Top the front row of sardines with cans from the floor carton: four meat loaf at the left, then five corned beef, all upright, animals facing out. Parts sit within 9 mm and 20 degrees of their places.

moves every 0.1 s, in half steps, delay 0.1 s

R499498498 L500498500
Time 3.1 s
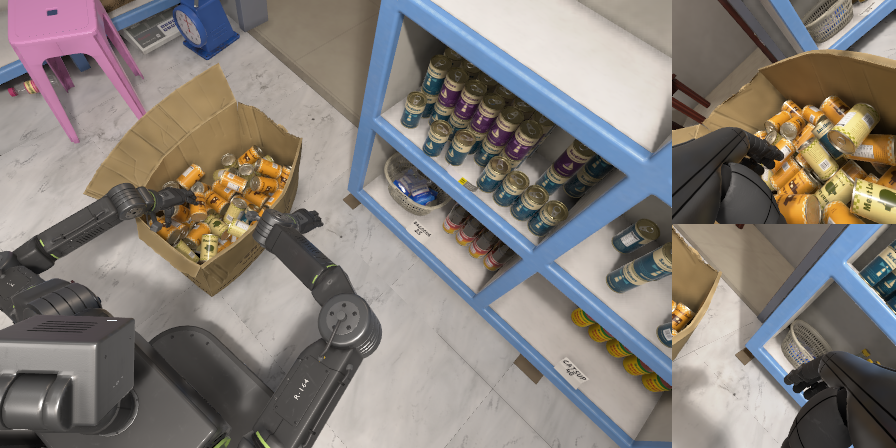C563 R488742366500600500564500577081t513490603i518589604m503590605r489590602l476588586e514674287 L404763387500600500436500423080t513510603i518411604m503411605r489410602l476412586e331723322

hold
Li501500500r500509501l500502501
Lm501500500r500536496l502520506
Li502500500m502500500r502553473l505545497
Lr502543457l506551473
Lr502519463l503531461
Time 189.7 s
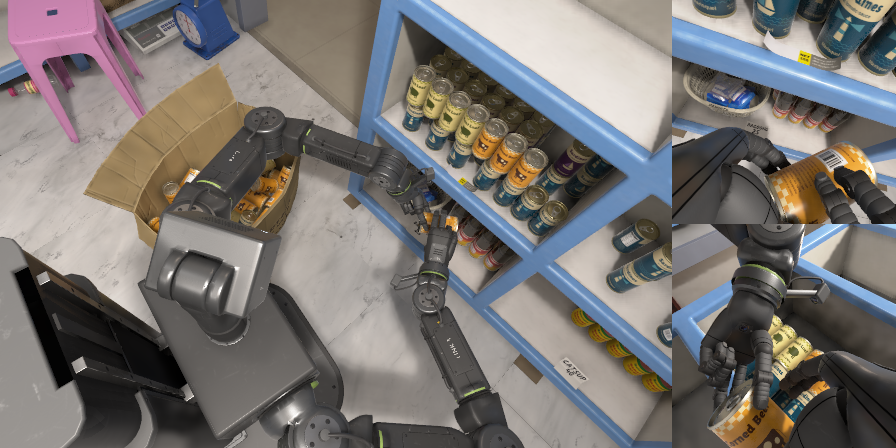C563 R572715358531561573507422562064t513501605i520578605m506578605r492534555l482533550e573694240 L567718363547558433471439426047t513491605i520431606m506432605r491464547l482465543e468687400

Rt500505500i500495500m500495500
Rt500505500i500495500m500495500
Rt500505500i500495500m500495500
Rt500504500i500495500m500495500
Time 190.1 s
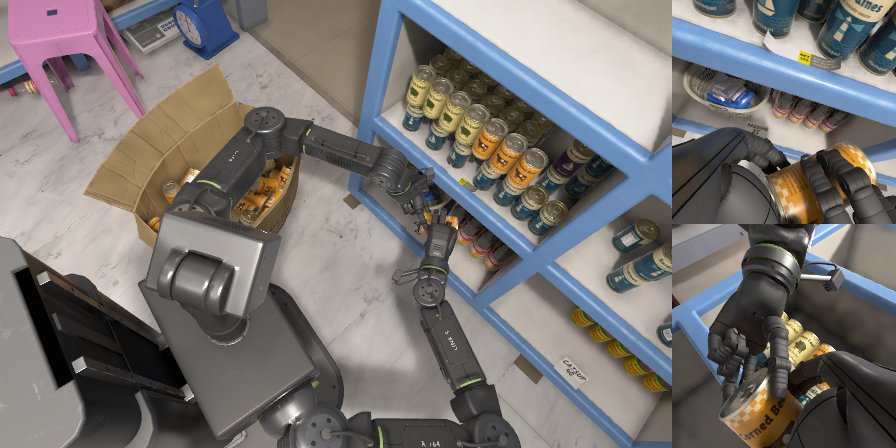C563 R573717360531561573507422562053t513507605i520572605m505572605r492534555l482533550e573695241 L567718363547558433471439426047t513491605i520431606m506432605r491464547l482465543e468687400

Rt499500500i500499500m500499500
Rt500512499i499495500m500495499r500500499l500500499
Rt501526496i499488499m500488497r500500497l500500498
Rt503535491i499483497m499483495l501500498
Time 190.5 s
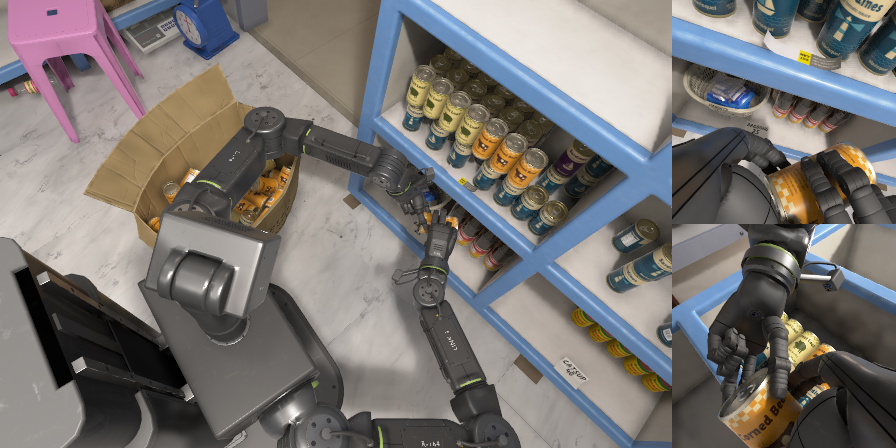C563 R573717360531561573507422562049t512509604i520570605m505570605r492534555l482533550e573695241 L567718363547558433471439426047t513491605i520431606m506432605r491464547l482465543e468687400

Ri499483497l501501498 Lt503473494i500514498m499513497
Rt503535490i499481497m499481495r500500498l501501498 Lt501490500i500505500m500505500
Rr500500498 Lt500501500i500499500m500499500
Rr500500498l500500498 Lt500501500m500499500
Lt500501500i500498500m500498500
Ri498481497r500500498l500500498 Lt500502500i500498500m500498500
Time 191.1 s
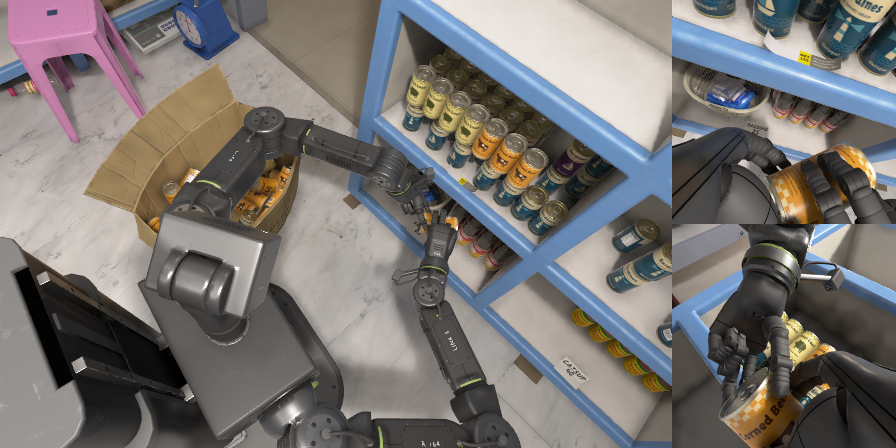C563 R573718360531561573507422562047t513510605i520569605m505569605r492534550l482534545e573695241 L567718363547558433471439426053t512494605i520428606m505429605r491464547l482465543e468687400

Lt500506500i500495500m500495500r500501501l500500501
Lt500509500i500490500m500490500
Ri499482497r500501498l500501499 Lt500507500i500492500m500492500r500502505l500502504
Lt500502500i500497500m500496500r500501503l501503504
Li500501500r500501506l501501504
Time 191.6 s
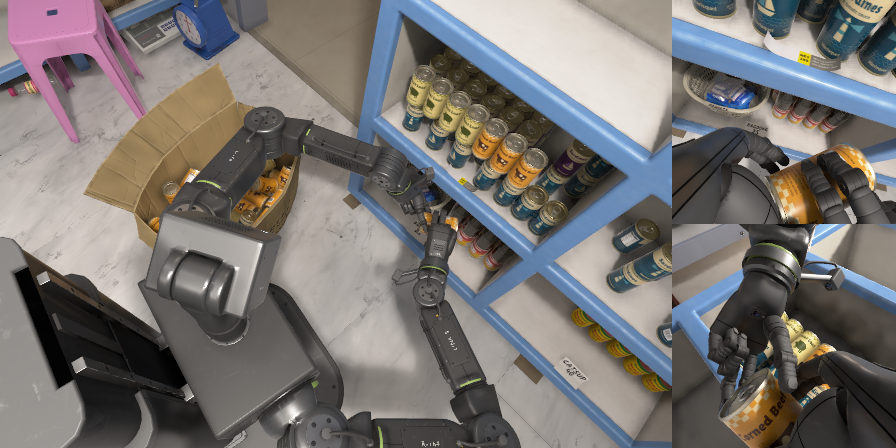C563 R573718360531561573507422562047t513509605i520569605m505569605r492534548l482534544e573695241 L567718363547558433471439426070t512503605i520419606m505420605r491466550l481466545e468687400

Ll501500503
hold
Lr500500502
Rm500483496r500501499l500501499 Ll500500501
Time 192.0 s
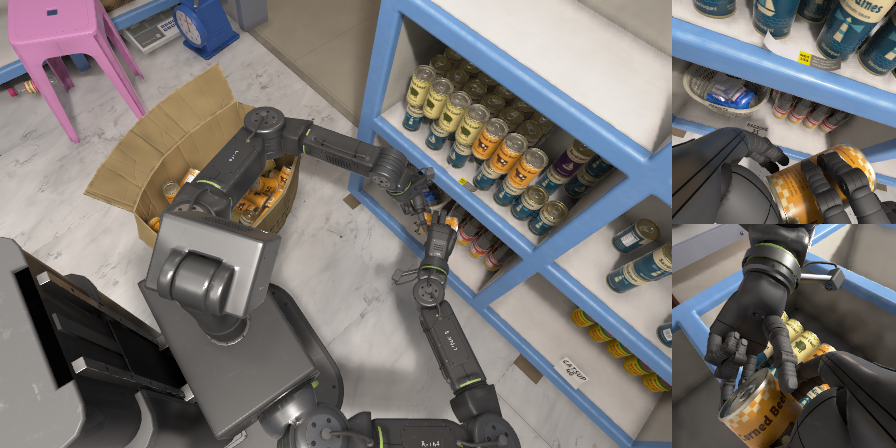C563 R573718360531561573507422562047t513509605i520569605m505569605r492535547l482535543e573695241 L567718363547558433471439426068t512502605i520420606m505420605r491466555l482467549e468687400

hold
L494494506t500498500i500501500m500501500
L478474528t500496501m500502500
R502496499501500502500 L452452559503500501500t500499500m500501500e450470522
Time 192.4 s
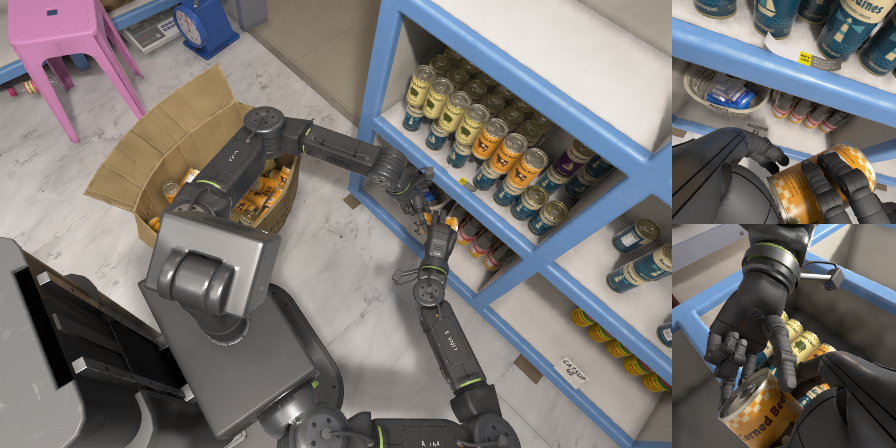C563 R573718360531561573507422562047t513509605i520569605m506569605r492536547l482536543e573695241 L566717365547558433471439426066t512500605i520421606m505421605r491466556l482467550e467686401

R512480497507504515500 L415450590508502505500t500496500m500502500r500500499e413462532
R526464495515508531500 L384466605514504510500t500491500i499504500m500505499r500500498l500500498
R536450493522514545500 L377502593519506514500t500501500i499500500m500501500r501500500l501500500
R542442492526516552500e498504489 L383532570522508516500i500499499m500498500r500500501l500500501
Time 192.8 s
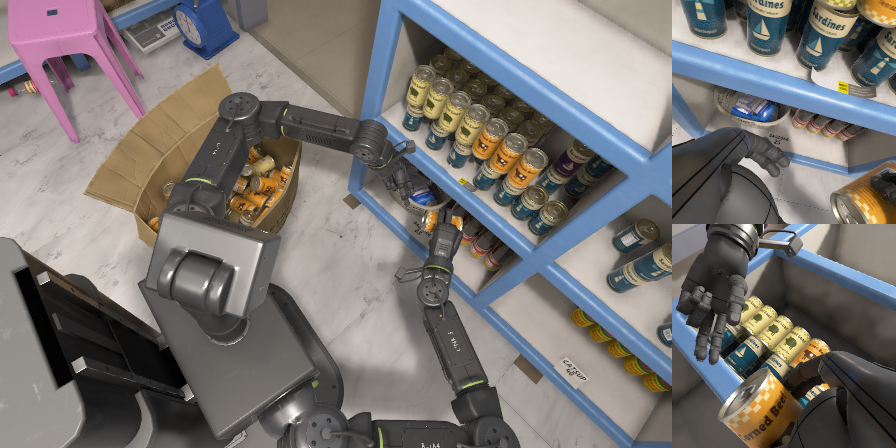C563 R576713360525560576520420556047t513509605i520569605m506569605r492536547l482536543e573696240 L549711381544564437473442423057t513494605i519423606m505425605r492466555l482467549e450681406

R548436490531518559500e498502489 L391556553525508520500t500506499r500500501
R555432489532518565500 L393566547526508522500
R560430486535520570500 L387572549526508522500
R562428486536522572500 L381574552528510522500
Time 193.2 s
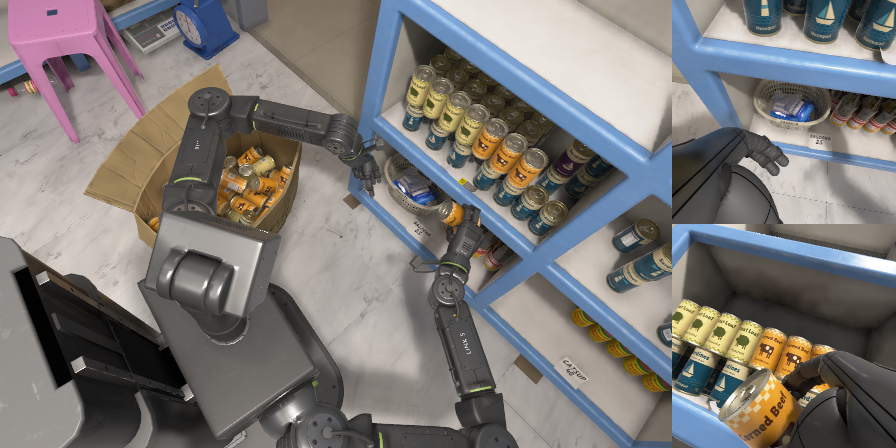C563 R585702359512553584555426538047t512509605i520569605m506569605r492536547l482536543e573696238 L531722390533577445475451416066t512500604i520421605m505422605r492466556l482467550e435681407

R564428485538522573500e501500497 L373576558530510524500
R566430484539522575500e502494503 L368576561531510526500
R563436483538522573500 L362578562532508524500
R560440483535522570500 L358578565533510526500
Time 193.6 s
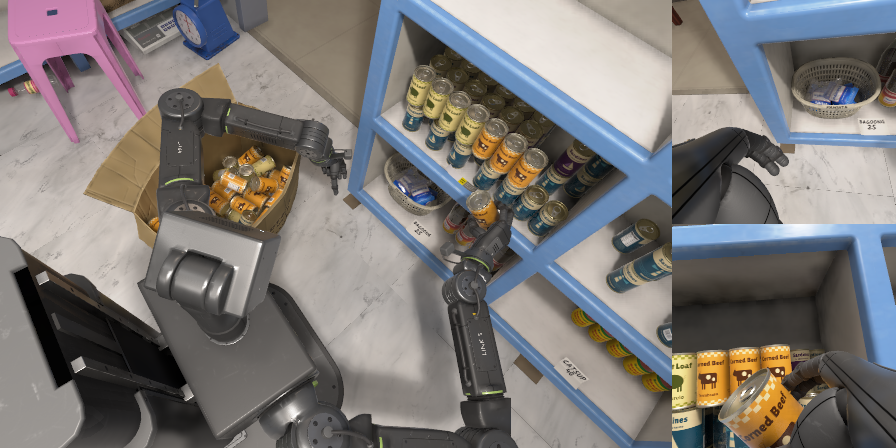C563 R596690356504536593586452515047t512509605i520569605m506569605r492536547l482536543e573695238 L508736401519589459476463410066t512500604i520421605m505422605r492466556l482467550e418681404

R554446484532520565500t505536490 L357578566535510525500
R550450485529518560500 L355578567534510528500
R546456487527516554500e504490509 L356574568533510526500
R539462487524514549500e505486511 L358570567533510526500
